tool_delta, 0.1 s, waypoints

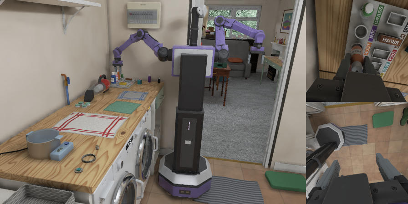R 849 299 1876, 0 100 0, 99 0 -11, 94. L -347 488 2264, 0 100 0, 98 0 -18, 34. Base. Camera 1509, 0 33 94, 100 -1 0

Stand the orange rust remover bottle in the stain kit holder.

R501500500 L500500508501500501497 B500500500
